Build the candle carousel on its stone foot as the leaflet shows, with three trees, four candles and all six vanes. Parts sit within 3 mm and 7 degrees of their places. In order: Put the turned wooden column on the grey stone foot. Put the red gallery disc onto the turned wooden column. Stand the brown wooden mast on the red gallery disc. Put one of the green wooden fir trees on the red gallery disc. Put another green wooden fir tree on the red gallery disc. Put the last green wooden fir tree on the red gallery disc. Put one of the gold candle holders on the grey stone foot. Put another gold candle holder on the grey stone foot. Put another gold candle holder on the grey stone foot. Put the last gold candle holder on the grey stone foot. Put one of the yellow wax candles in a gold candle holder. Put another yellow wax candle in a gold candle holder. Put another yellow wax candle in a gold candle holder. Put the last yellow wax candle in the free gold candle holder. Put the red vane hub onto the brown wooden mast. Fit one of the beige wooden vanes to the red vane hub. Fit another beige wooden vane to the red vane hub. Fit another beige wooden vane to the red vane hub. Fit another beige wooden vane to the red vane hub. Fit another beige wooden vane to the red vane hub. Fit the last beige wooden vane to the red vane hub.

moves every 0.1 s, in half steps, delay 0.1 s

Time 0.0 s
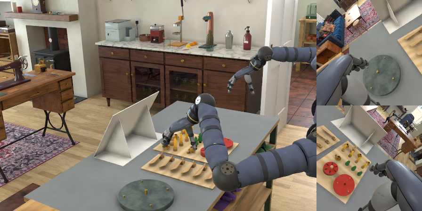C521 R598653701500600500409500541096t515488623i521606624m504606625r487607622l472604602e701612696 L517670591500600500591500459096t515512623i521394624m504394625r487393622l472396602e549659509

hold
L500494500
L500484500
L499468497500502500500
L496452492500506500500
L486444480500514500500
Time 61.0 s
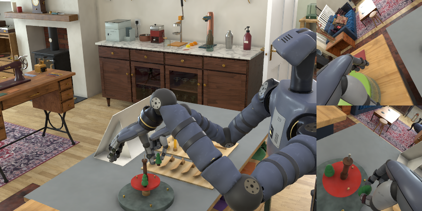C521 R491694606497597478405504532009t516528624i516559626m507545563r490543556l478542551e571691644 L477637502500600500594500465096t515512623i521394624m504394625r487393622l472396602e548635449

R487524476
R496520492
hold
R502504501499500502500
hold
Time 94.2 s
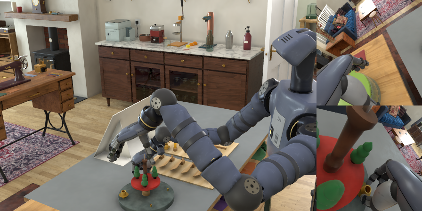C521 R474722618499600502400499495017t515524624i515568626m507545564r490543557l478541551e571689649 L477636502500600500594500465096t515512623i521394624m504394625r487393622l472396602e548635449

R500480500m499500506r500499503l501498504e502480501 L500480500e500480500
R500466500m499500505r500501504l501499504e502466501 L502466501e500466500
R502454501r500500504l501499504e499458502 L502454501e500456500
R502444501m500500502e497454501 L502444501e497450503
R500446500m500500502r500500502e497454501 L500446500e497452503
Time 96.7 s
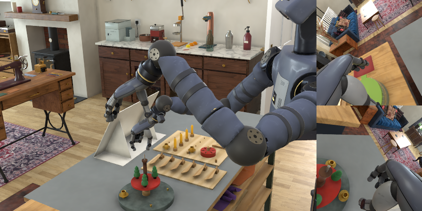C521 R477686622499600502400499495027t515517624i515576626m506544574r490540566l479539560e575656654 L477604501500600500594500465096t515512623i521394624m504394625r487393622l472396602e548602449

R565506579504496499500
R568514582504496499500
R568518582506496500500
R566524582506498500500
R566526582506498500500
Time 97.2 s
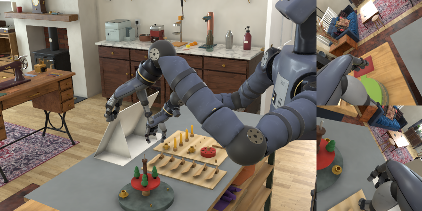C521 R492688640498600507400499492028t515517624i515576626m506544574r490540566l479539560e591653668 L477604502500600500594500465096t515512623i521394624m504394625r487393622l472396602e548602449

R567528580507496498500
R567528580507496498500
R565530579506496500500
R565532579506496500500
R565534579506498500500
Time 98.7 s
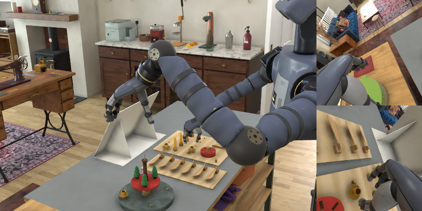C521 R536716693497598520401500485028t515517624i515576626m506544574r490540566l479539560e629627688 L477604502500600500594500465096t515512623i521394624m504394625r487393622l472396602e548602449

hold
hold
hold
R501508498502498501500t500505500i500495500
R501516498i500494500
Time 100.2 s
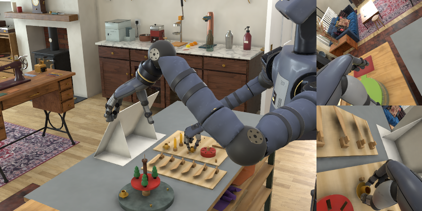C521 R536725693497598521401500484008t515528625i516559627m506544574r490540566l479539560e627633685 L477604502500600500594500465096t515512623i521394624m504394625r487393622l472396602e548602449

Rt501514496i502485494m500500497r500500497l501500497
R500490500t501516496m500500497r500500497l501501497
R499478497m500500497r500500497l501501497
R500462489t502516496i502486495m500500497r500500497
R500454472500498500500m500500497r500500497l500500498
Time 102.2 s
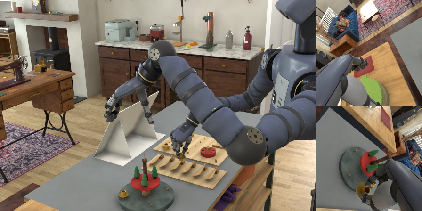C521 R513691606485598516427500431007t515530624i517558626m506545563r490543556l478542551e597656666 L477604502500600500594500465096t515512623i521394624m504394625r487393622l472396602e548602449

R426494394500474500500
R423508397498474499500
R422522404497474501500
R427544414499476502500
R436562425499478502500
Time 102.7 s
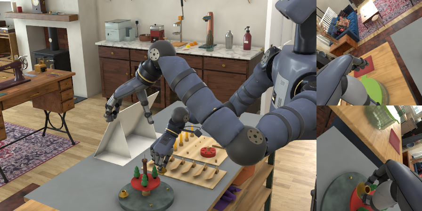C521 R493695580482598512446501416007t516530624i517558626m506545563r490543556l478542551e573659645 L477604502500600500594500465096t515512623i521394624m504394625r487393622l472396602e548602449

R453576447497484501500
R471580468497490501500
R486574486499494502500
R495560496t503514496
R500542500
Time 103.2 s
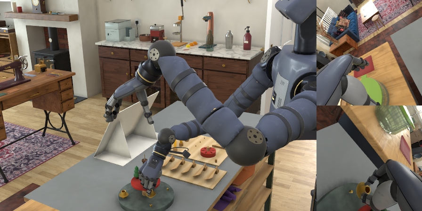C521 R485713571481598510454500411007t516530624i517558626m506545563r490543556l478542551e567660634 L477604502500600500594500465096t515512623i521394624m504394625r487393622l472396602e548602449

R501526503
R501512503
hold
hold
hold
R500506500499500504500
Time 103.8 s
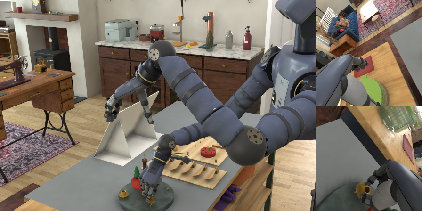C521 R485717571481598510454500411007t517530624i517558626m506545563r490543556l478542551e568661633 L477604502500600500594500465096t515512623i521394624m504394625r487393622l472396602e548602449

R501512503495500507500
R501518503495500507500
R501520503
R500518500
R501514498
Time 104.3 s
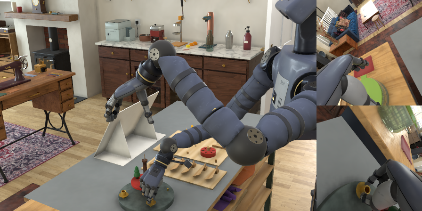C521 R485721571477597507454496411007t517530624i517558626m506545563r490543556l478542551e570662633 L477604502500600500594500465096t515512623i521394624m504394625r487393622l472396602e548602449

hold
hold
hold
Rt501511497i501488496
R500500500t500504499i500496499
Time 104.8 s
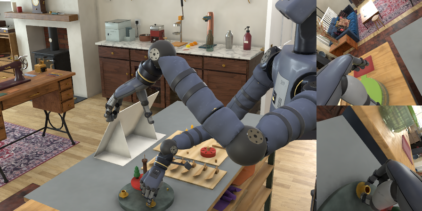C521 R485722571477597508454496411008t517529624i517558626m506545563r490543556l478542551e570662633 L477604502500600500594500465096t515512623i521394624m504394625r487393622l472396602e548602449

Rt500499500i500501500
Rt500498500i500502500
Rt500497500i500503500
Rt501496500i500504500
R499498502t500498500i499506499m500499503r500498502l500499502
R500488500t499491500i499512499r500499504l500499503
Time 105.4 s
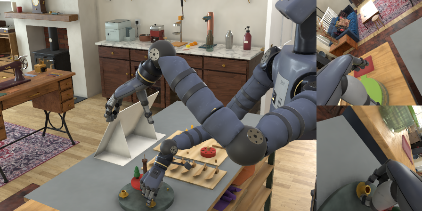C521 R485722571477597508454496411014t517525624i517563626m506545563r490543556l478542551e570662633 L477604502500600500594500465096t515512623i521394624m504394625r487393622l472396602e548602449

R500476500t499490500i499513499m500499507r501497505l501498506
R500458500t499494500i499509500m500500506r500499506l501499503
R499438502500502500500m500500506r500500504l501498503
R500414506502508501500m500500504r500501503l501499503
R502394511502516501500r500500502
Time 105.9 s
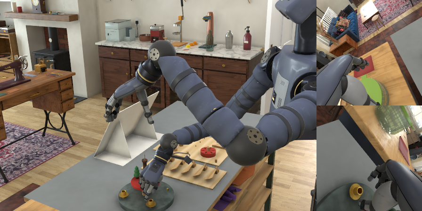C521 R485711572477597508453496412029t515517624i515577625m506544572r490541563l479539557e569661637 L477604502500600500594500465096t515512623i521394624m504394625r487393622l472396602e548602449

R504380525502526501500r500500502l500500502
R505378538504536501500
R507386558504544501500r500500501l500500501e500494517
R508400577504548501500
R511424600504550501500
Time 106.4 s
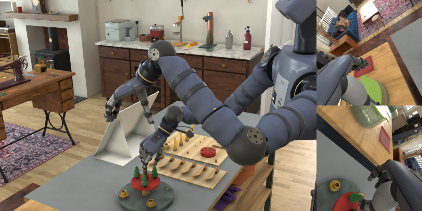C521 R486680582479596517429497430028t515517624i515577626m506544574r490541566l479539559e570659642 L477604502500600500594500465096t515512623i521394624m504394625r487393622l472396602e548602449

R513450617506550502500
R515480629506548500500
R516500631506548500500
R514518631504548499500
R513530628504548499500
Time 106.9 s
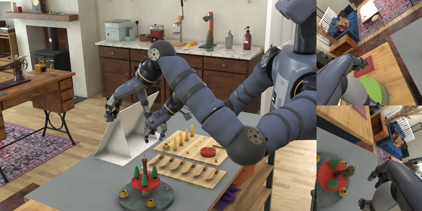C521 R491672614487595528406497467028t515517624i515577626m506544574r490540566l479539560e579658655 L477604502500600500594500465096t515512623i521394624m504394625r487393622l472396602e548602449

R514540626507548498500
R514546624507548498500
R512552624507550498500
R513554622505548498500
R511554621505548498500
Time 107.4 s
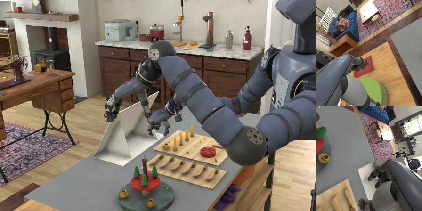C521 R494682645501594534400499507028t515517624i515577626m506544574r490540566l479539560e588658660 L477604502500600500594500465096t515512623i521394624m504394625r487393622l472396602e548602449

R511554621505548498500
R512556619505548498500
R512558619505548498500
R511560617505544498500
R510562612505540498500
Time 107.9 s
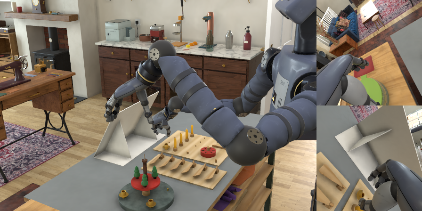C521 R499698680520592533415500553028t515517624i515577626m506544574r490540566l479539560e590658661 L477604502500600500594500465096t515512623i521394624m504394625r487393622l472396602e548602449

R511560598503532499500
R508556582503522499500
R507550562503512499500
R504544542
R501536522
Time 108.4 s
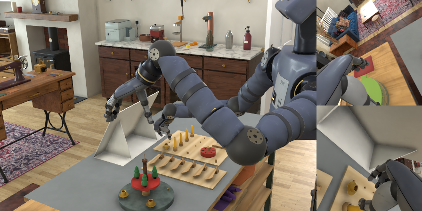C521 R502712701529591529429501570028t515517624i515577626m506544574r490540566l479539560e585657660 L477604502500600500594500465096t515512623i521394624m504394625r487393622l472396602e548602449

R500524506
R500512500
hold
hold
hold
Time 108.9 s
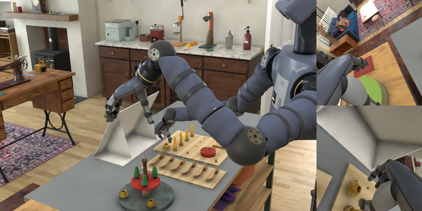C521 R502718704529591529428500570028t515517624i515577626m506544574r490540566l479539560e584657659 L477604502500600500594500465096t515512623i521394624m504394625r487393622l472396602e548602449

R498506499500502500500t500505500i500495500
R499516497
R499526497i500494500
R500530500t500504500i500494500
R502524501499500502500i500494500
R502516501t500504500i500494500
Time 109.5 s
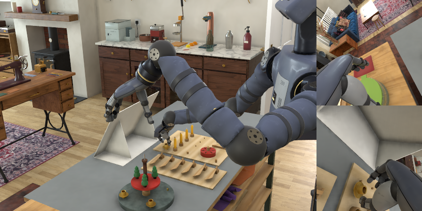C521 R502723704529591529429500571019t515523624i515569626m506544574r490540566l479539560e582658657 L477604502500600500594500465096t515512623i521394624m504394625r487393622l472396602e548602449

R500508500t499504500i500494500
Rt499504500i500494500
Rt500504500i501494500
Rt500504500i501494500
Rt500502500i500498500
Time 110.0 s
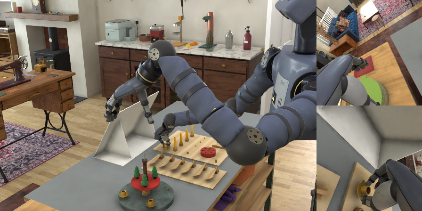C521 R502725704528592529429500571010t515528624i515561626m506544574r490540566l479539560e582658656 L477604502500600500594500465096t515512623i521394624m504394625r487393622l472396602e548602449

Rt501504499i501494498
R502498501t501509497i502490496m500500497r500500497l500501498
R502490501t501513496i502486495l501500497
R501478498t501514496m500500497r500500497l501501497
R500464487500498500500t501514496m500500497r500500497l501501498e513496516
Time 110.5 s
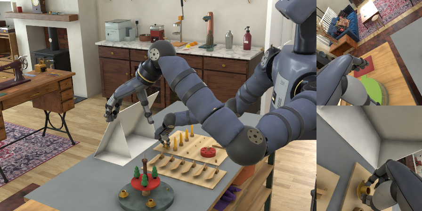C521 R502723704528592529429500571007t515529624i516558625m507544571r490540563l479539557e583658657 L477604502500600500594500465096t515512623i521394624m504394625r487393622l472396602e548602449

R501452475500492500500i502487495m500500497r500500497l501500498
R502446448500478500500i502486495m500500497r500500497l500500498
R503448420500464500500
R506456408501450498500m500500497r500501497l500500498
R506466408499442497500
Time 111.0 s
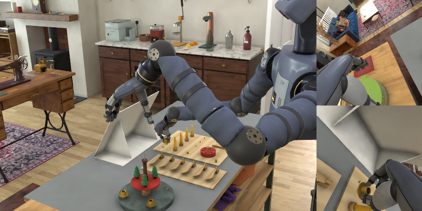C521 R502711691522591534417499555007t515529624i516558625m507544567r490540560l479540554e594658662 L477604502500600500594500465096t515512623i521394624m504394625r487393622l472396602e548602449

R505472410498440499500t502514496m500500497r500501498l500501498
R505474410498438499500
R505476410498438499500m500501498r499501498e529474536
R506476413498438499500
R506478413498438499500r500501499l500501499
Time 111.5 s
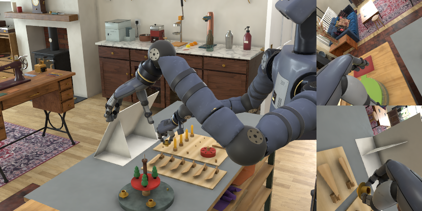C521 R503704670503591540400500508007t515529624i516558625m507545564r490542557l478541552e603655669 L477604502500600500594500465096t515512623i521394624m504394625r487393622l472396602e548602449

R505480410498438499500
R502480411498438499500
R502482411498438499500
R504484412500438500500
R504486412500438500500
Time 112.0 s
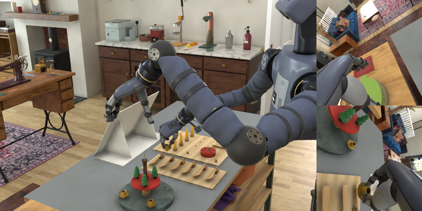C521 R503699646482592536411501454008t515529624i516558625m507545563r490543556l478542551e603647676 L477604502500600500594500465096t515512623i521394624m504394625r487393622l472396602e548602449

R502490411498438499500
R502494413498438499500
R500500413498438499500
R500508413498440499500
R500520417498440499500
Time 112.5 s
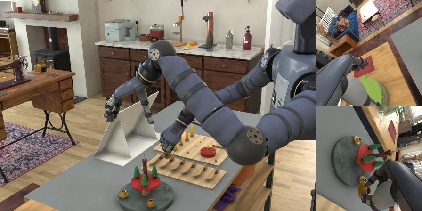C521 R504697619465592519455502411008t515529624i516558625m507545563r490543556l478542551e592643677 L477604502500600500594500465096t515512623i521394624m504394625r487393622l472396602e548602449

R500534423498442499500
R499550434500448500500
R500562449500458500500
R501564468500474500500
R501556485498486499500
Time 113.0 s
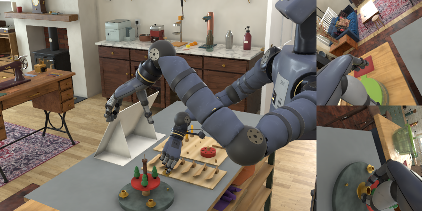C521 R503709601461592502499502400008t515529624i516558625m507545563r490543556l478542551e582648668 L477604502500600500594500465096t515512623i521394624m504394625r487393622l472396602e548602449

R502540494
R500524500
R500512500
hold
hold
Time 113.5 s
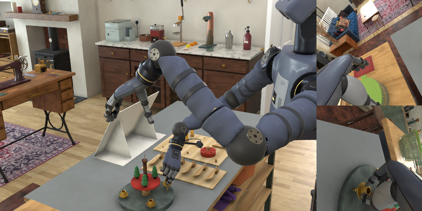C521 R503717600461592500503501400008t515529624i516558625m507545563r490543556l478542551e582650666 L477604502500600500594500465096t515512623i521394624m504394625r487393622l472396602e548602449

hold
R502504501499500504500
R504512501498500506500
R504516501
R503518499
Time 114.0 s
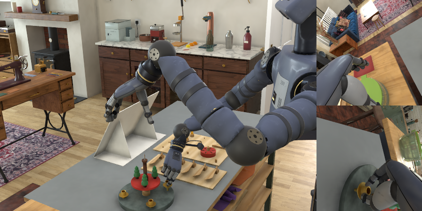C521 R504719600459591499503500400008t515529624i516558625m507545563r490543556l478542551e583651666 L477604502500600500594500465096t515512623i521394624m504394625r487393622l472396602e548602449

R501518498
R501514498
R500506500
hold
hold
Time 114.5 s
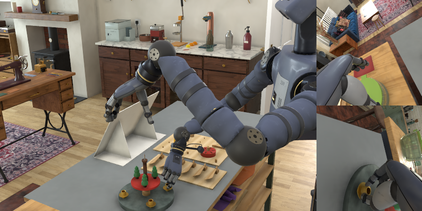C521 R504722600459591499503500400008t515529624i516558625m507545563r490543556l478542551e583652664 L477604502500600500594500465096t515512623i521394624m504394625r487393622l472396602e548602449

hold
Rt501511497i502490496
Rt500504499i500497499
R500498500t500499500i500501500
Rt500498500i500502500
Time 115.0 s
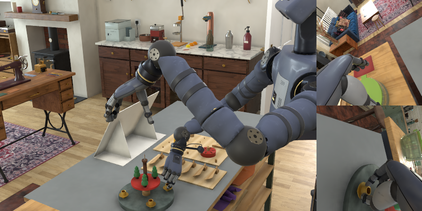C521 R504722600459591499503500400010t515528624i516560626m507545563r490543556l478542551e583652664 L477604502500600500594500465096t515512623i521394624m504394625r487393622l472396602e548602449

Rt500497500i499503500
Rt500496500i499504500
Rt500494500i499509500m500498503r500500503l501498502
R500500500t500498500m500499504r500499504l500499502
Ri500505500m500499507r500498507l500498505
R500498500t500498500i500504500m500500504r500499504
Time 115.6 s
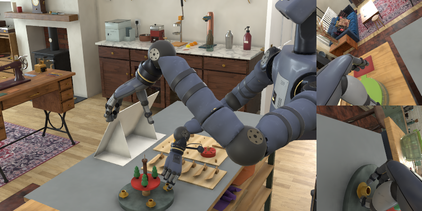C521 R504722600459591499503500400019t515523624i515568625m507544566r490542558l478541553e583652664 L477604502500600500594500465096t515512623i521394624m504394625r487393622l472396602e548602449

R500488500i500503500r499500503
R501476503m499500502r500500502l501500502
R501460509500502500500r500499503
R503448522501506498500m500499503r500500502l500500502
R504446555500518494500m500500502r500500502l500500502
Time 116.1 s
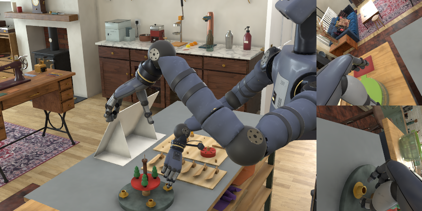C521 R504715601459591500501500400022t515521624i515573626m506544571r490540565l479539558e584649668 L477604502500600500594500465096t515512623i521394624m504394625r487393622l472396602e548602449

R507452586498530487500m500500502r500500501
R509462603496542482500
R507470609495552479500m500500501
R506478611494556476500
R506480613491556478500
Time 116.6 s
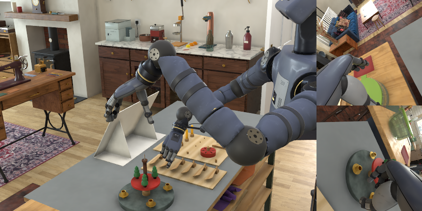C521 R507705626474596509467500406022t515521624i515573626m506543574r490540566l479539559e593637681 L477604502500600500594500465096t515512623i521394624m504394625r487393622l472396602e548602449

R508484613489556479500
R507486615488556481500
R509488616485556482500
R508488618484556486500
R508492618481554487500
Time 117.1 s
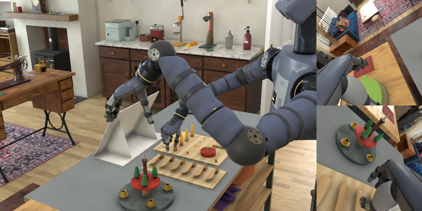C521 R510701656496600504424500435022t515521624i515573626m506543574r490540566l479539559e602626689 L477604502500600500594500465096t515512623i521394624m504394625r487393622l472396602e548602449

R508494618481554489500
R511498617480554491500
R512502613482552491500
R511508604483546494500
R509514593486536497500
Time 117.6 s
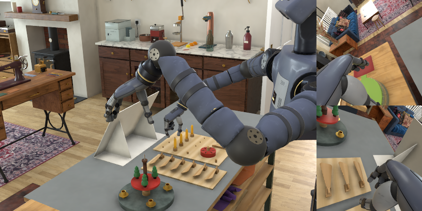C521 R513700686503599485402500479022t515521624i515573626m506543574r490540566l479539559e606621691 L477604502500600500594500465096t515512623i521394624m504394625r487393622l472396602e548602449

R506524570492522499500
R504528548496512499500
R501526526
R501520509
R502512501
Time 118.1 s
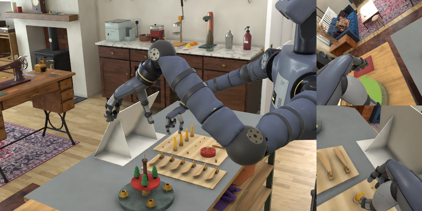C521 R514706700502598479400500494022t515521624i515573626m506543574r490540566l479539559e605627689 L477604502500600500594500465096t515512623i521394624m504394625r487393622l472396602e548602449

hold
hold
hold
R501510498t500503500i500495500e496500499
R499522497499500502500t500504500i500494500e493510495
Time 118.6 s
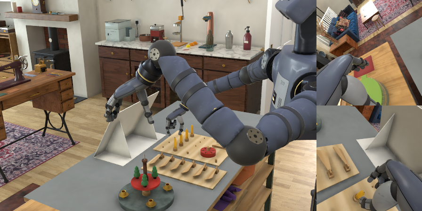C521 R514708700502598479400500494022t515521624i515573626m506543574r490540566l479539559e604628688 L477604502500600500594500465096t515512623i521394624m504394625r487393622l472396602e548602449

R499536497t500504500i500494500e490526488
R501544498t500503501i500494500
R500536500t500503501i500494500
R500524500t500504500i500494500
Rt500506500i501494500
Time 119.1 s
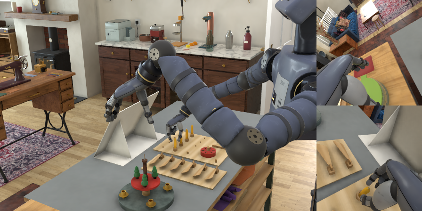C521 R514717700501598479400500494011t515527625i515563626m506543574r490540566l479539559e601635685 L477604502500600500594500465096t515512623i521394624m504394625r487393622l472396602e548602449

Rt500506500i501494500
Rt500505500i501494500
Rt500506500i501494500
Rt500505498i500495498
Rt501510497i501490496m500500498r500500497l500500498
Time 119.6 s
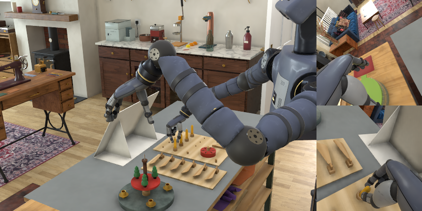C521 R514717700501598479400500494003t515532625i516557627m506543574r490540566l479539559e601635684 L477604502500600500594500465096t515512623i521394624m504394625r487393622l472396602e548602449

Rt502515494i503485493m500500497l501500497
R500492500t502515495m500500497r500500497
R500480500t502516495m500500497r500500497l501501498
R501466498m500500497r500500497l500500498
R500458489500502500500i501485495m500500497r500500497l500500498
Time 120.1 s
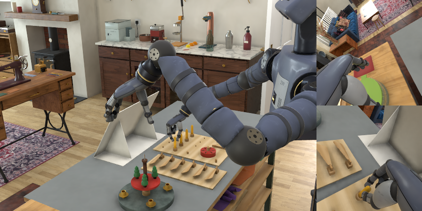C521 R514715700501598479400500494002t515533624i517556625m506543570r490540562l479540556e602633685 L477604502500600500594500465096t515512623i521394624m504394625r487393622l472396602e548602449

R495454466500504500500m500500497r500500497l500500498
R494456440500508500500
R492462423500514500500m500500497r500501497l500501498
R492472416500518500500
R492478416498518499500
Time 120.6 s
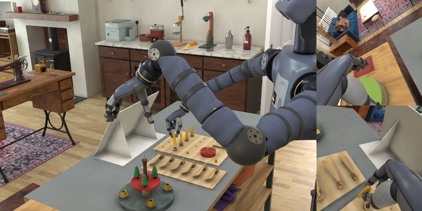C521 R512703684499598480400500503002t515533624i516556626m506544565r490541557l478541552e607619692 L477604502500600500594500465096t515512623i521394624m504394625r487393622l472396602e548602449

R492482416498518499500m500501498r499501499l500501499
R492484416498520499500
R491486409498522499500
R489486400497526501500m500501499r500501499
R489488396499526502500
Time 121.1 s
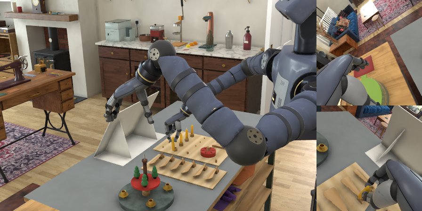C521 R510700663496598479402500519002t515533624i516556626m506545563r490542557l478542551e606619692 L477604502500600500594500465096t515512623i521394624m504394625r487393622l472396602e547602449

R486488397500526500500
R487490395500526500500
R487492395500526500500
R487494395500526500500
R488496393500524500500
